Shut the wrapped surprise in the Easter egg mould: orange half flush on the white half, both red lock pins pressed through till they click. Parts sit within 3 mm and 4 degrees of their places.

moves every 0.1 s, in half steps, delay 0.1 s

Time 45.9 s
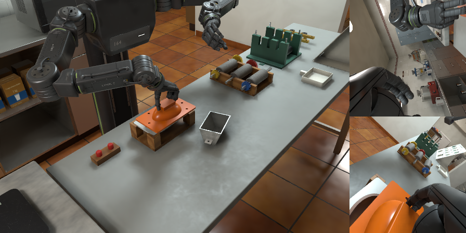C537 R485659475500600501569500572054t512504604i519570605m505571605r491535547l482535543e398619451 L535615493556540427567531568026t513480604i518441605m504442606r490441602l477440592e555604609

hold
hold
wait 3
R499498502
R502498501
hold
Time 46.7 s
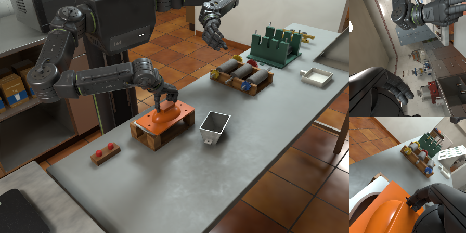C537 R485661475500600500568500573054t512504604i519570605m505571605r491535547l482535543e398620451 L535615493556540427567531568026t513480604i518441605m504442606r490441602l477440592e555604609

hold
hold
hold
R494500510t502522499i499488499m501489499r500501500
R488502521t502521499i499489499m501490499
R484506528498502499500t502519499i499490499m500491499
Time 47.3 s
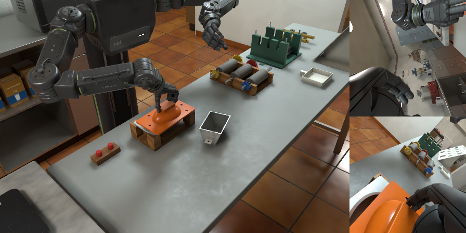C537 R485661476500600500568500573054t512503605i519570605m506571605r491536547l482535543e398620451 L535615493556540427567531568026t513480604i518441605m504442606r490441602l477440592e555604609

R485506531t502519499
R485508531501502498500t501518499i499491499
R485508531501502498500t501517499
R485508531t500517499m500492498
R486506529501502498500m500492499
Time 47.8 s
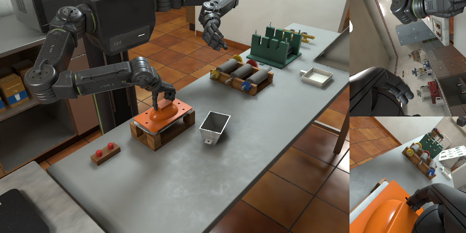C537 R483663481501600500569500572055t513503604i519571605m505571606r491536547l482535543e395621452 L535615493556540427567531568026t513480604i518441605m504442606r490441602l477440592e555604609

hold
R493500512i500492500m500493499
Rt500517500
Rt500516500
hold
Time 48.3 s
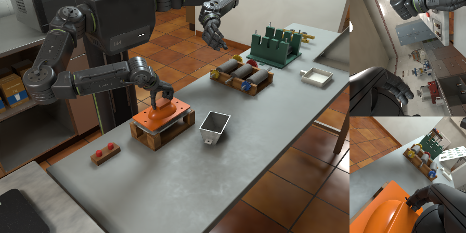C537 R481663484501600500569499572055t513503605i520571605m505571606r491536547l482535543e394622452 L535615493556540427567531568026t513480604i518441605m504442606r490441602l477440592e555604609

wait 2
R499500502498500499500
R500504500497500498500
R499508502
R499510502
R499512502
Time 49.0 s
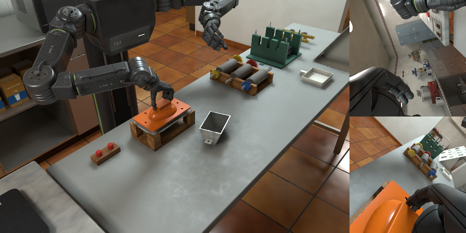C537 R481664484502600499570499572055t513503605i520571605m505571606r491536547l482535543e394622452 L535615493556540427567531568026t513480604i518441605m504442606r490441602l477440592e555604609

R499512502
R499512502
R497512501
hold
hold
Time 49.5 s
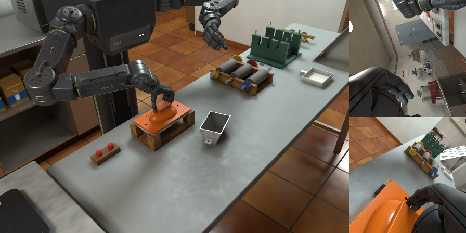C537 R481667484502600499569499572055t513503605i520571605m505571606r491536547l482535543e394623453 L535615493556540427567531568026t513480604i518441605m504442606r490441602l477440592e555604609

R499500502
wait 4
R499500502
hold
hold
Rt500508500i500496500m500496500
Rt500499500i500499500m500499500
Ri500501500m500501500
Rt500499500i500502500m500502500
Rt500499500i500503500m500503500
Rt500498500i500503500m500503500
Rt500494500i500509500m500509500r500498502l500500502
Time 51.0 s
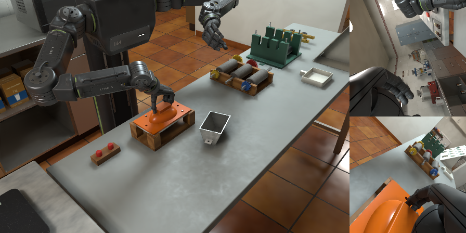C537 R482668484502600499569499572060t513500604i520573606m506573606r491536547l482535543e394624453 L535615493556540427567531568026t513480604i518441605m504442606r490441602l477440592e555604609

Rt500496500r500497503l500499503
Rt500499500r500499505l500499505
Rt500502500r500500503
R497496501r500500502
R499490502r500500502l500500501
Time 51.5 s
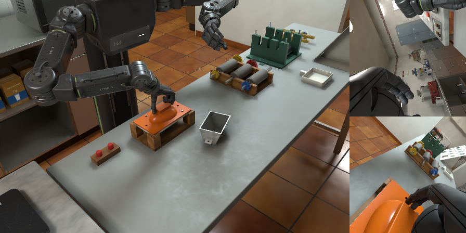C537 R482668484502600499569499572072t513496605i520582606m506582606r492534552l482534547e394624453 L535615493556540427567531568026t513480604i518441605m504442606r490441602l477440592e555604609

R499480502l500500501
R499468502r500500502
R492460498500498500500t500506500i500495500m500495500r500500502l501499502
R480456491500496500500t500511500i500490500m500490500
R458458476500492500500t500512500i500489500m500489500
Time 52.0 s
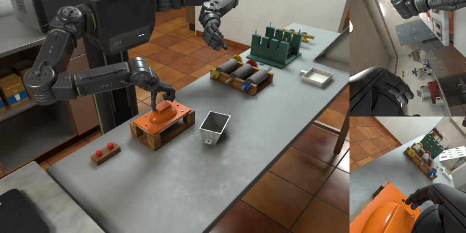C537 R481664484502600499569499572069t513499605i520580606m506581606r492534554l482533549e394622452 L535615493556540427567531568026t513480604i518441605m504442606r490441602l477440592e555604609

R431468459500486500500t500511500i500490500m500488500e442468502
R410478444500482500500t500501500i500500499m500499500
R395488434501478503500t500506500i500497500m500497499r500500499l500500499
R388498430501476503500t500503500i500495500m500496500r500500501
R386506429501476503500i500495500m500495500r500500501
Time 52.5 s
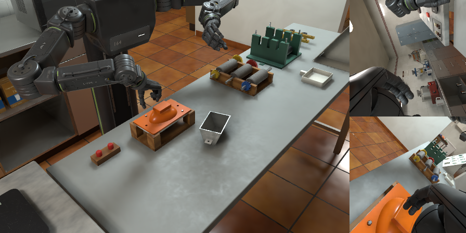C537 R471658477502600499564499577046t513511605i520570605m506569606r492534555l482533550e382617453 L535615493556539427567531568026t513480604i518441605m504442606r490441602l477440592e555604609

R386516429501476503500t500502500i500499500m500499500
R388526430501476503500t500509499i500497500m500496499r500500498
R392536435501476503500t500502500i500498500m500498500r500500499
R401542440501478503500t500498500i500499500m500499500l500500501
R417542451501482503500t500496500m500501500r500500501
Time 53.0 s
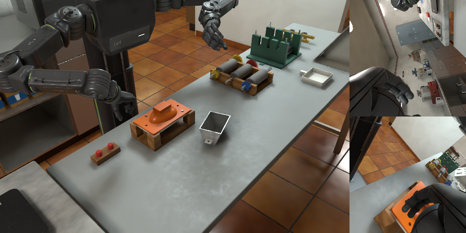C537 R448661462501600500549499587031t513519604i520563605m506562605r492534555l482533549e367614458 L534615493556539427567531568026t513480604i518441605m504442606r490441602l477440592e555604609

R437536462501486503500
R456526475
R476514486
R489506496
hold
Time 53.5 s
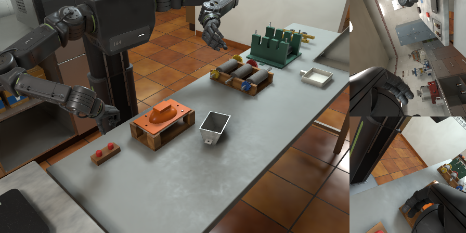C537 R436668454500600501541499591035t513515604i520563605m506563605r492534556l482533550e362613460 L534615493556540427567531568026t513480604i518441605m504442606r490441602l477440592e555604609

hold
hold
R499524502t500503500i500498500m500499500
R497550501t500508499i500496499m500497499r500500499l501500499
R497574501497500501500t500503500i500499500m500499500r500500499
R497584501t500498500r500501500e516522495
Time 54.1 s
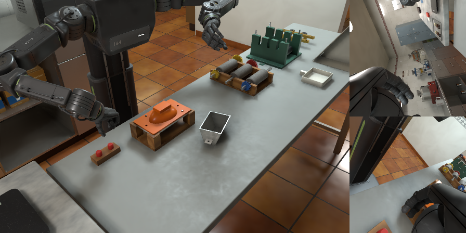C537 R435671454500600501541499591031t513518604i520561605m506562605r492534555l482533550e362614460 L534615493556540427567531568026t513480604i518441605m504442606r490441602l477440592e555604609

R497576501r500500501
R497560501l500500501
R499536502
hold
hold
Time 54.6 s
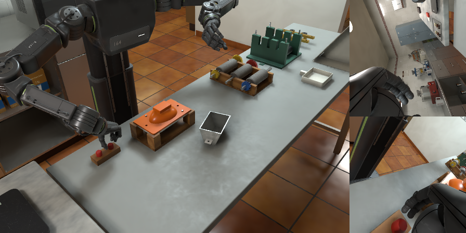C537 R435684453500600500541500591033t513516604i520562605m506562605r492534556l482533550e364618460 L534615493556540427567531568026t513480604i518441605m504442606r490441602l477440592e555604609

Rt500502500i500497500m500498500
Rt500505500i500495500m500495500
Ri500495500
Rt500504500i500495500m500495500
Rt500503500i500495500m500495500
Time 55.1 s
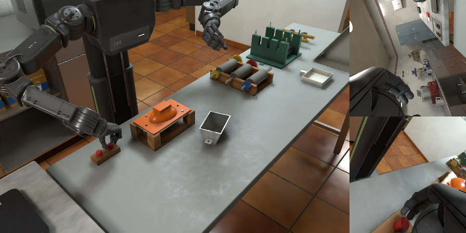C537 R435685453500600499541501591025t513520604i520557605m506558605r492534556l482533550e364618460 L534615493556540427567531568026t513480604i518441605m504442606r490441602l477440592e555604609

Rt500503500i500495500m500495500
Rt500503500i500495500m500495500
Rt500504500i500495500m500495500
Rt500501500i500499500m500499500
Rt500507499i499497499m500498499r500500499l500500499
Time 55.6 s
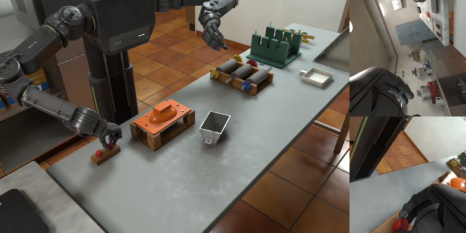C537 R435685453500600499541501591016t513522605i520551606m506552606r492534556l482533550e364618460 L534615493556540427567531568026t513480604i518441605m504442606r490441602l477440592e555604609

Rt501513496i499495497m499496497r500500497l500500498
Rt501516495i499493497m499493497l501500498
R499498502r500500497l501500498
R499486502i498491498m500492497l501500498
R499472502r500500498l500500498
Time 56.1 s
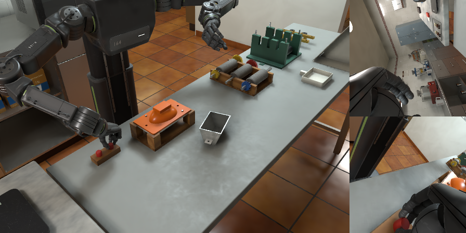C537 R435685453500600499541501591014t513525604i520551605m505552605r492534553l483533548e364618460 L534615493556540427567531568026t513480604i518441605m504442606r490441602l477440592e555604609

R499456502r500500498l500500498
R501442503
R503422504500498500500i499492497r500500498l500500498
R511406509500494500500e501472494
R536406518501482498500e529460477
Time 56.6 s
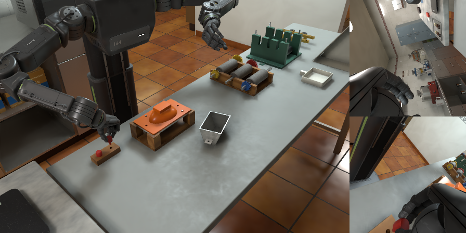C537 R435675454500600499541501591013t513524604i520550606m505551605r492533550l482533545e363615460 L534615493556539427567531568026t513480604i518441605m504442606r490441602l477440592e555604609

R565418532501470498500r500501498l500501499e560454463
R585440541500460500500e591454453
R595460544499456502500e613456451
R597476548501454503500e621458456
R597488548500454500500e631460464
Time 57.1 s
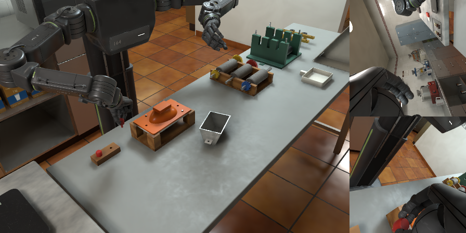C537 R447662459500600500523500597013t513524604i520550605m505551605r492534548l482534544e374607454 L534615493556539427567531568026t513480604i518441605m504442606r490441602l477440592e555604609

R594498546500456500500r499501499l500501499e630462472
R585510541500460500500e624466483
R563522531500470500500e601472492 Le501496498
R541528521500480500500e573482497
R521524512e541488500
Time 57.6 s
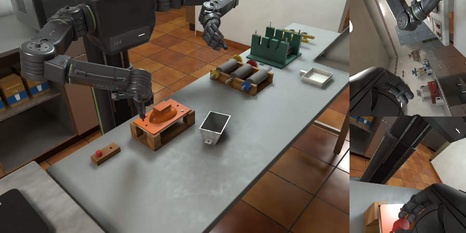C537 R465663468499600500493500600013t513524604i520550605m505551605r491535547l482535543e398600449 L535615493556540427567531568026t513480604i518441605m504442606r490441602l477440592e555604609

hold
hold
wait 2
R497500501
R496502503
R494506503e504496500
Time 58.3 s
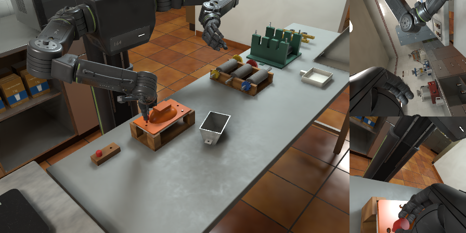C537 R467666469500600500490500600013t513524604i520550605m505551605r491535547l482535543e403599449 L535615493556540427567531568026t513480604i518441605m504442606r490441602l477440592e555603609

R494510503e504494500
R495512502e509492500
R497512501e509496500
R497514501e509498500
R499514502e509502500
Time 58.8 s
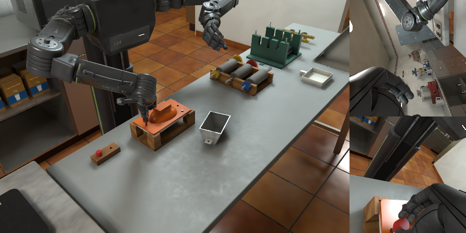C537 R466668469500600500490500600013t513524604i520550605m505551605r491535547l482535543e403597449 L535615493556540427567531568026t513480604i518441605m504442606r490441602l477440592e555603609

R499514502e504504500
R499512502e504506500
R497512501
R497512501
R497512501
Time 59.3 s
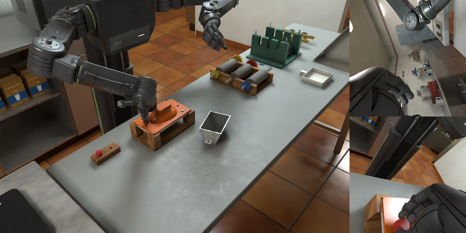C537 R466670469500600500490500600013t513524604i520550605m505551605r491535547l482535543e404598449 L534615493556539427567531568026t513480604i518441605m504442606r490441602l477440592e555603609

hold
hold
R499504502
hold
hold
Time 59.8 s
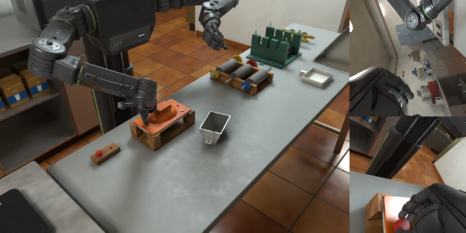C537 R466671469500600500490500600013t513524604i520550605m505551605r491535547l482535543e404599449 L535615493556539427567531568026t513480604i518441605m504442606r490441602l477440592e555603609

R497506501t503523491i497488495m499490495r500501500
R497510501t504530486i497484493m499486493
R497514501t504531486i497484493
R497518501m500485493
R497522501t503529487
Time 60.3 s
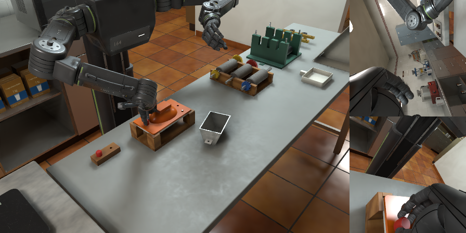C537 R467672469500600500490500600011t513526604i522549605m505551605r491536547l482535543e405599449 L535615493556539427567531568026t513480604i518441605m504442606r490441602l477440592e555603609

R497526501
R497526501
R497528501
hold
L499500497
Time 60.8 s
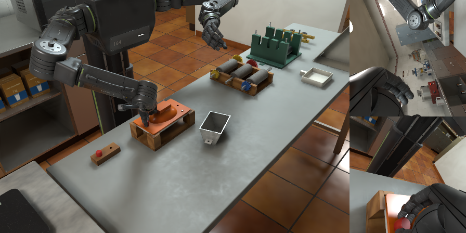C537 R467674469500600500490500600012t513524604i521547604m506551604r491536547l482535543e405600449 L534615493556539427567531568026t513480604i518441605m504442606r490441602l477440592e555603609

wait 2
R498518499
R498512499
R498506499
R498502499t503524491i497490496m498489495
Rt501508498i499496499m499496498
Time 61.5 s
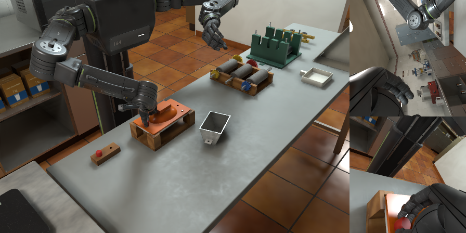C537 R467674469500600500490500600012t513524604i521548604m506551605r491536547l482535543e405601449 L534615493556539427567531568026t513480604i518441605m504442606r490441602l477440592e555603609

R497502501t500499500i500500499m501500500
Rt500498500i500501500m501501500
Rt500498500i500501500m501501500
Rt500498500i500502500m500502500
Rt500495500i500507500m500506500r500499501l500500501
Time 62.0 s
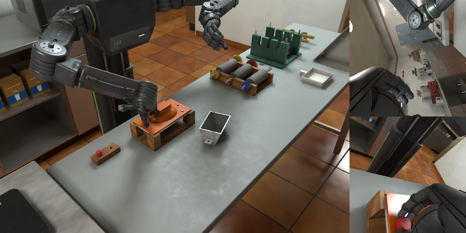C537 R467674469500600500490500600017t512522604i522550605m506553605r491536547l482535543e405601449 L535615493556540427567531568026t513480604i518441605m504442606r490441602l477440592e555603609

Ri500510500m499507500r500499504l501498502
Rt500498500i498507500m499505500r500499503l500499504
Rr500499505l500499503
R499498502t500501500r500499504
R499492502i500500501r500499504l501500501
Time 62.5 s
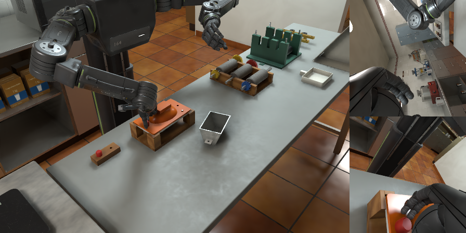C537 R466674469500600500490500600029t512518604i520559605m505560605r491534551l482533546e405601449 L534615493556539427567531568026t513480604i518441605m504442606r490441602l477440592e555603609

R499484502r500500502l501500501
R497472501l500500501
R497462501t500497501i500504500m500504501r500500501l500500501
R496452500l500500501e493476501
R489444496500502500500t500497500m500503500l500500501e481472501
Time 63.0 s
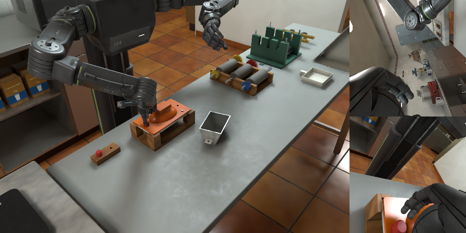C537 R466670469500600500490500600032t512517605i520561606m505562605r492534555l482533548e404599449 L534615493556540427567531568026t513480604i518441605m504442606r490441602l477440592e555603609

R465448480500512500500l500500501e451472502
R436458464500524500500l500500501e419480505
R408478448500534500500e393490511
R392496439500538500500l501500501
R387510436500542500500
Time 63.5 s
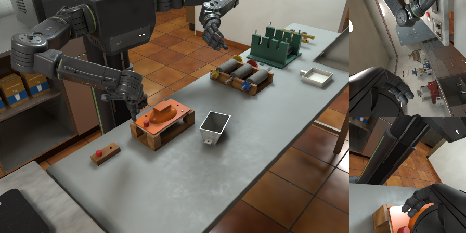C537 R457662463500600500503500600035t512515604i520563605m505564605r492534556l482533549e393594449 L535615493556540427567531568026t513480604i518441605m504442606r490441602l477440592e555603609

R387522436500542500500
R389530435500542500500
R392540439500540500500e411518535
R404550446499534502500e433518529
R421558458499528502500e454518520
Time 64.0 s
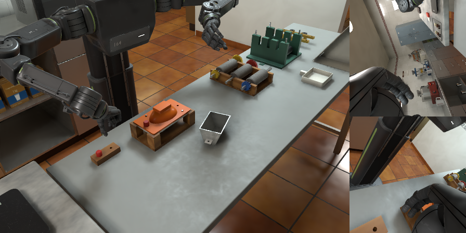C537 R435667450501600500531499595035t512515604i520563605m505564605r492534556l482533550e370598455 L534615493556539427567531568026t513480604i518441605m504442606r490441602l477440592e555603609

R445558471499520502500e478518511
R468550484
R485534494
hold
hold
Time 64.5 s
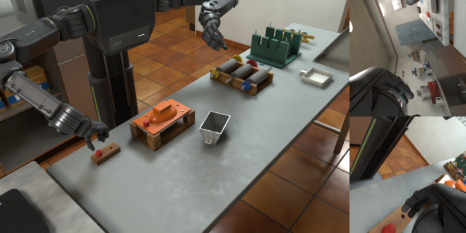C537 R427677444500600500541500591035t512515604i520563605m505564605r492534556l482533550e364601458 L534615493556540427567531568026t513480604i518441605m504442606r490441602l477440592e555603609

hold
hold
R499518502i500499500
R496536503t501505500i499497500m500498500r500500499
R496546503t500501500i500499500r500501500
R498544503t501505499i500497499m500497499r500500499
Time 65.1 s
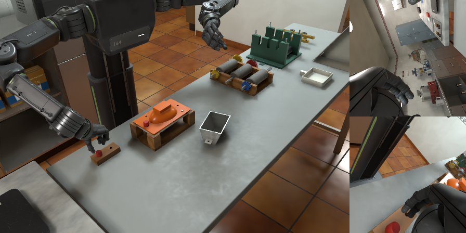C537 R426679444500600500541500591034t512516604i520562605m505563605r492534556l482533550e365602457 L534615493556540427567531568026t513480604i518441605m504442606r490441602l477440592e555603609

R499530502t500499500i500501500m500500501r500500501
Rm500501500r500499500
Rr500500501
Rt500502500i500497500m500497500r500500499
Rt500505500i500495500m500495500r500501500
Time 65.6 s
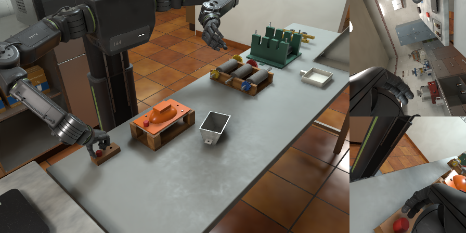C537 R426685444500600500541500591032t513517604i520562605m505562605r492533556l482533550e367604457 L534615493556540427567531568026t513480604i518441605m504442606r490441602l477440592e555603609

Ri500495500
Rt500504500i500495500m500495500
Rt500503500i500495500m500495500
Rt500503500i500495500m500495500
Rt500503500i500494500m500495500
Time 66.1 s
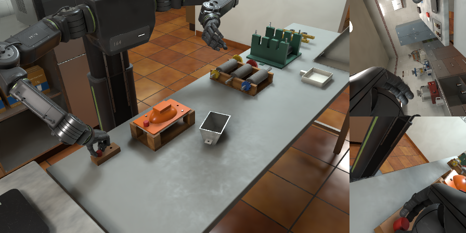C537 R426685444500600500541500591018t513523604i520554606m505554605r492534556l482533550e367604457 L534615493556540427567531568026t513480604i518441605m504442606r490441602l477440592e555603609

Rt500499500i500494500m500495500
Rt500503499i500498499m500499499
Rt501510497i499497498m500498498r500500498l500500499
Rt502516495i499495497m500496497l500500498
Rt501516496i499494498m499494498r500500497
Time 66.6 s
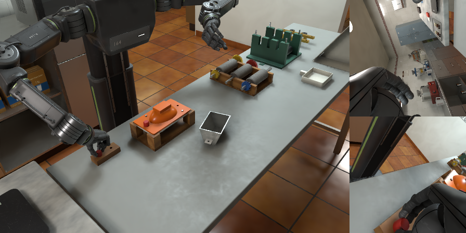C537 R426685444500600500541500591015t513524604i520551605m506552605r492534555l482533549e367604457 L534615493556540427567531568026t513480604i518441605m504442606r490441602l477440592e555603609

R498496503t501514496i499493498m499493498l501500498
R500484504r500500498l501500498
R501468503i498492497m500493497r500500498
R501450503r500500498l500500498
R501434503
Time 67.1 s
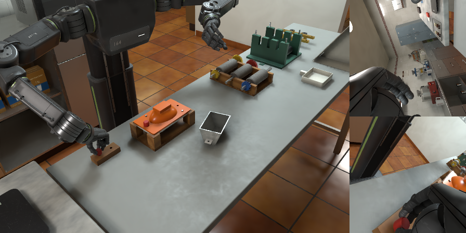C537 R426683444500600500541500591013t513525604i520551605m505552605r492534551l483533546e366603457 L534615493556540427567531568026t513480604i518441605m504442606r490441602l477440592e555603609

R508412509i499493498r500500498l500500498
R523396520500498500500e486474508
R549396539500496500500r500500498l500501498e505472498
R574408560500492500500e526470487
R593426575500490500500e550470476
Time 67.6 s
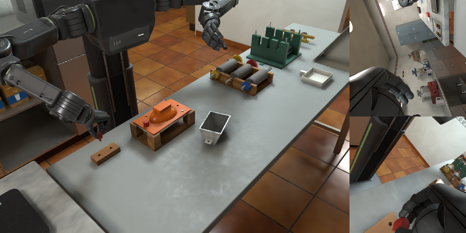C537 R431665448500600499540500592013t513525604i520551605m505552605r492534549l482534544e362599459 L534615493556539427567531568026t513480604i518441605m504442606r490441602l477440592e555603609

R604438584502488501500r500501499l500501499e565470470
R609448587503488499500e578470468
R610454590501488498500e594470468
R612460591501488498500e602470470
R614464592501488498500r499501499e611474473
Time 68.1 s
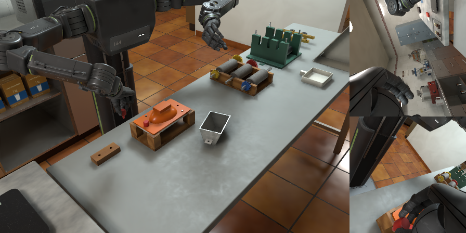C537 R451654464500600500532500595013t513525604i520551605m505552605r492535548l482535543e374593454 L534615493556540427567531568026t513480604i518441605m504442606r490441602l477440592e555603609

R617472594501488498500e620476478
R617482594501488498500e632480485
R617494594501488498500e637486493
R617508594501488498500e640494501
R612526591501488498500e642508509
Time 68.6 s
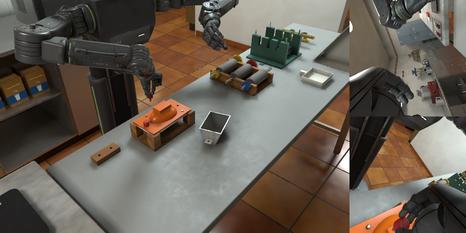C537 R471650479499600499525501597013t513525604i520551605m505552605r491536547l482535542e397588450 L534615493556540427567531568026t513480604i518441605m504442606r490441602l477440592e555603609

R606544585501488498500e638524516
R591560574501490498500e620532519
R577570564501492498500
R552568546
R534560529
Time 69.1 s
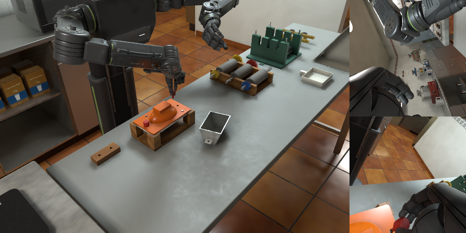C537 R492659496499600500517500599013t513525604i520551605m505552605r491536547l482535542e423591453 L535615493556540427567531568026t513480604i518441605m504442606r490441602l477440592e555603609

R517540514499498497500
R505522507
hold
hold
hold
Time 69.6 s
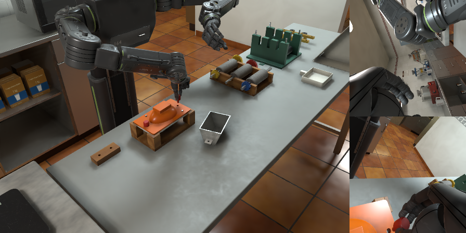C537 R496666499500600500516500599013t513525604i520551605m505552605r491536547l482535542e429596455 L535615493556540427567531568026t513480604i518441605m504442606r490441602l477440592e555603609

hold
R497502501
R496506500
R494510499
R496512500
R496512500
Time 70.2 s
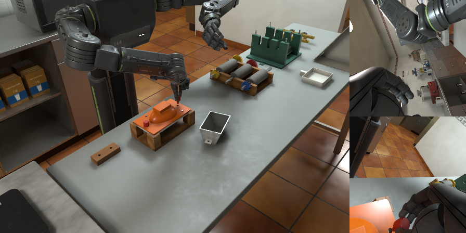C537 R495667499500600500516500599013t513525604i520551605m505552605r491536547l482535542e429597454 L535615493556540427567531568026t513480604i518441605m504442606r490441602l477440592e555603609

R497512501
R497512501
R497512501
R497514501
R497514501
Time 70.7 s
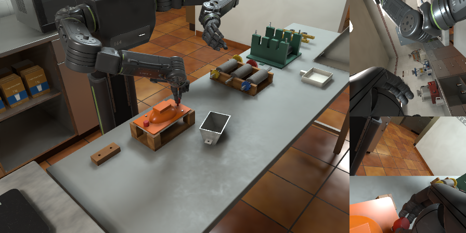C537 R495669499500600500516500599013t513525604i520551605m505552605r491536547l482535542e429598454 L535615493556540427567531568026t513480604i518441605m504442606r490441602l477440592e555603609

R497514501
R497512501e503502502
R497512501
hold
Rt500513496i498492497r500501500
